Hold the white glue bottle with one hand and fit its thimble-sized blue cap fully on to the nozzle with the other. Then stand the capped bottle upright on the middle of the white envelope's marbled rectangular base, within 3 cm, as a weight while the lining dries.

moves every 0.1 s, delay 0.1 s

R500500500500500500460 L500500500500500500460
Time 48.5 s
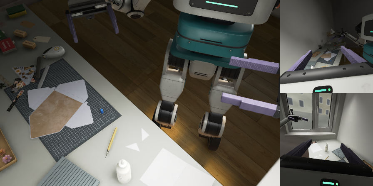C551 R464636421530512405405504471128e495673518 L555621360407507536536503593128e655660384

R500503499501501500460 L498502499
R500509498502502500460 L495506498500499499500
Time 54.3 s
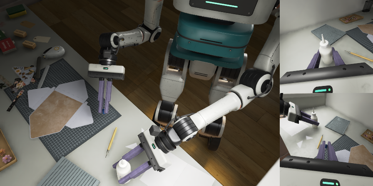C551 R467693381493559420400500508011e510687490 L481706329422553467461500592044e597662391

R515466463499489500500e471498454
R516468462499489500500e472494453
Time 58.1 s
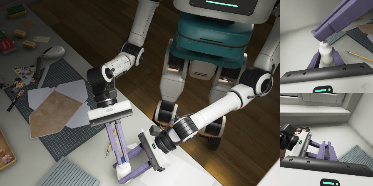C551 R488681328527556422406499467011e492678443 L481706329422553467461500592044e597662391

R500502500
R500500501
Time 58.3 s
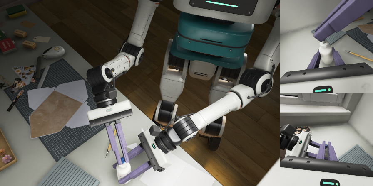C551 R488681328527558423406500466011e492677443 L481706329422553467461500592044e597662391

R500499501
hold
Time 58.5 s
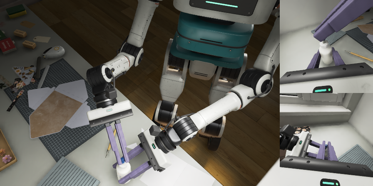C551 R488681329527558423406500467011e491677443 L481705329422553467461500592044e597662391

hold
R500499500500500500540 L500501500500500500532
R500499500500500500540
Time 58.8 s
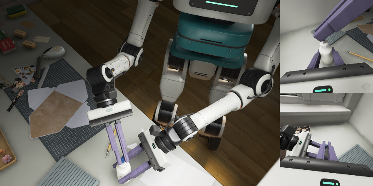C551 R488681329527559424406500467011e491677442 L481705329422553467462500592044e597662391

R500499500500500500540
R500499500500500500540
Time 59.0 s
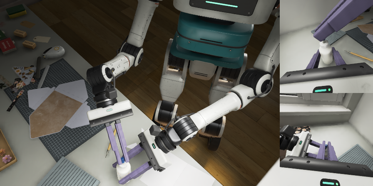C551 R488681329527559424406500467011e491677442 L482706329422553467461500592059e598662391

R500499500500500500540 L499499500
R500500500500500500540
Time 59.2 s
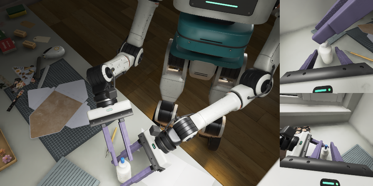C551 R488680329527559424406500467045e491677442 L481706329422553467461500592076e597662391

R500501500500500500525
hold
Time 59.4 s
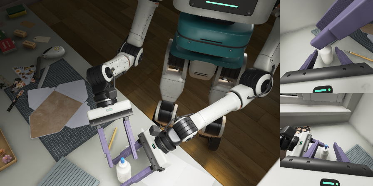C551 R488680329527559424406500467074e491677442 L481706329422553467462500592076e597662391

hold
hold
L502499501
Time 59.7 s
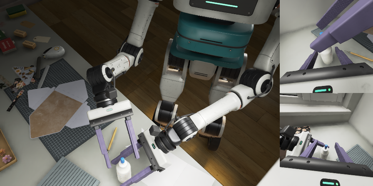C551 R488681329527559424406500467076e491677442 L481706329422553467462500592076e597662391

L505496502
L512492504
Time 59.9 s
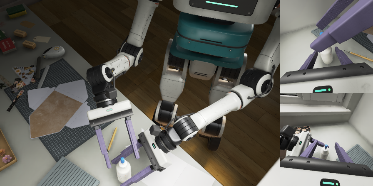C551 R488681329527559424406500467076e491677442 L482705329422553467462500592076e598662391

L519487508
R500502500 L527483512
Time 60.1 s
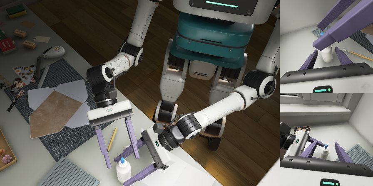C551 R488681329527559424406500467076e491677442 L485703330422553467461500592076e601664391

R500506499 L532478514
R501514498 L536475515
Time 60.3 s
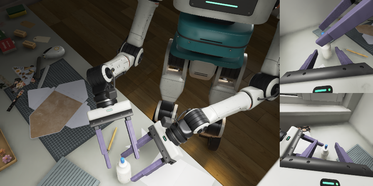C551 R488681329527559424406500466076e491677443 L492699333422553467461500592076e608668392

R501524497 L537474515
R502532497500501500500e510507507 L535477515
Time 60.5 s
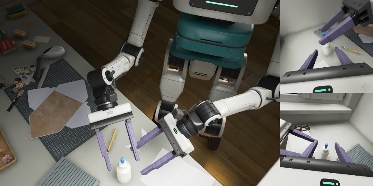C551 R488685328527559424406500466076e492678443 L500693337422553467461501592076e616671393

R502537497499502500500e513508508 L529481513
R501536496499502500500e511507508 L522485509
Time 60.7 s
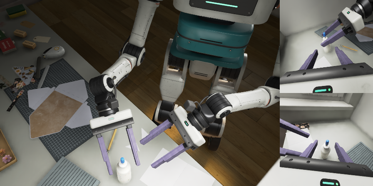C551 R488692327527558423406500467076e493679445 L507688340422553467461501592076e623673394

R500531497499502500500e508505506 L514490506
R501523497 L507495503
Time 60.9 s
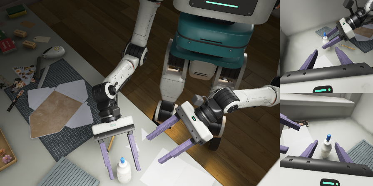C551 R488700326526558423405500468076e496680446 L511685341422553467461501592076e628674394

R501515498
R500508499
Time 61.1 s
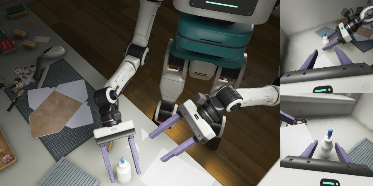C551 R489705326525558422405500469076e497681447 L513685342422553467461500592076e630674394

hold
hold
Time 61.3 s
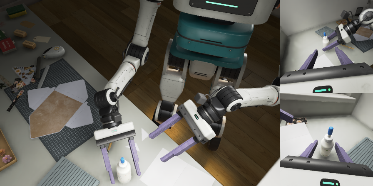C551 R489706326525557422405500469076e497681447 L513685342422553467461500592076e630674394

R500500500500501500466
hold
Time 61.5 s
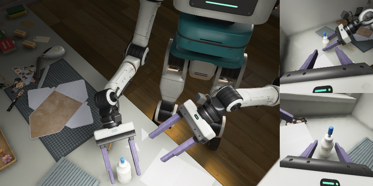C551 R489706326525558422405500469076e497681447 L513685342422553467461500592076e630674394

hold
hold
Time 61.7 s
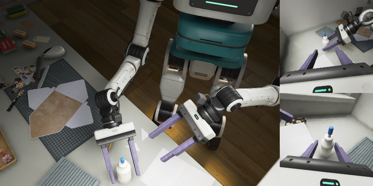C551 R489706326524557422405500470061e498681448 L512685342422553467462500592076e630674394

hold
hold
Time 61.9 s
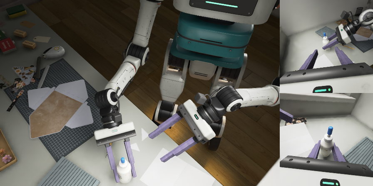C551 R489706326524557422405500470044e498681448 L512685342422553467462500592076e630674394

hold
R500500500500499500497
hold
R500500500500500500500
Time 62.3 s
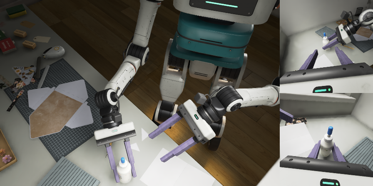C551 R489706326525557422405500470044e497681448 L512685342422553467462500592076e630674394

hold
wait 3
R500495500
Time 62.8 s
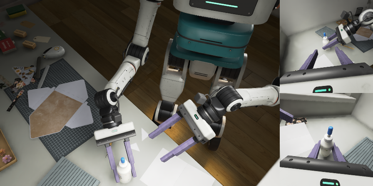C551 R489706326525557422405500470044e497681448 L512685342422553467462500592076e630674394

R499489501
R496481504
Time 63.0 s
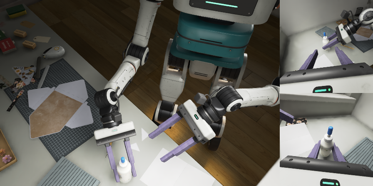C551 R489705326525558422405500470044e497681448 L512685342422553467462500592076e630674394

R490476510500502500500
R479480521500505500500e497504513
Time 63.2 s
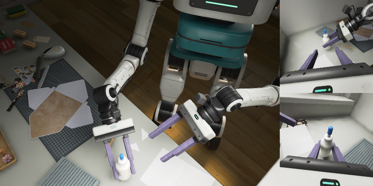C551 R487700327524558422405500470044e496681448 L512685342422553467462500592076e630674394

R469490531500508500500
R465497535500510500500
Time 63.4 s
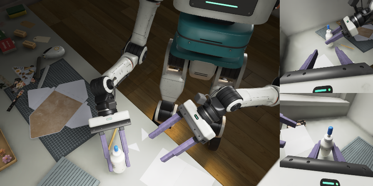C551 R482697333521558421403500475044e495682450 L512685342422553467462500592076e630674394

R463499536500511499500
R463500537500511500500e501506530
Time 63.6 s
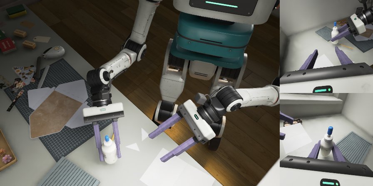C551 R474696340514558419402500483044e495684457 L512685342422553467462500592076e630674394

R463501537500511500500e503505528
R463501537500511500500e502503527
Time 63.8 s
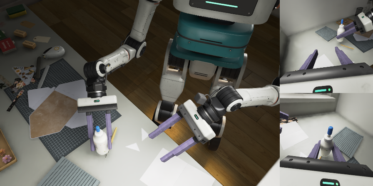C551 R466696349507557418400500491044e494685463 L512684342422553467462500592076e630674394

R463501537500511500500e500502526
R463500537500511500500e501501525
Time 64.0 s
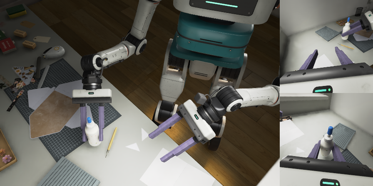C551 R458696357500557418400500499044e495686470 L512685342422553467462500592076e630674394

R463500537500511500500e501501523
R463500537500511500500e502500521
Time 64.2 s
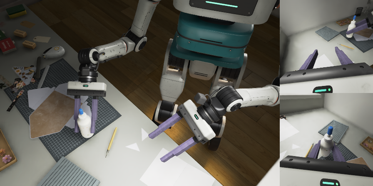C551 R450696365494557418400500508044e495686475 L512685342422553467462500592076e630674394

R463501538500511500500e502499520
R463500538500511500500e501498519
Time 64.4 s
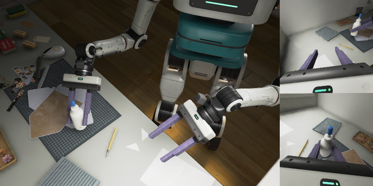C551 R441696374487557419401500516044e495686480 L512685342422553467462500592076e630674394

R463501538501511500500e501498517
R463501538501511500500e501498515
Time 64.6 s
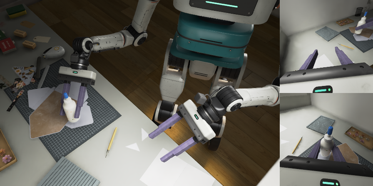C551 R433696382480557420403500524044e496686484 L512684342422553467462500592076e630674394

R464502537500510501500e500498514
R467507534500508501500e499498513
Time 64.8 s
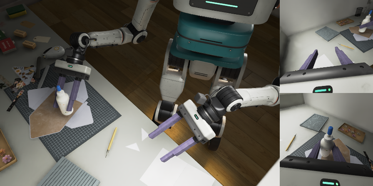C551 R425697390474557422405500532044e496685488 L512685342422553467462500592076e630674394

R473511528500505500500
R483515517
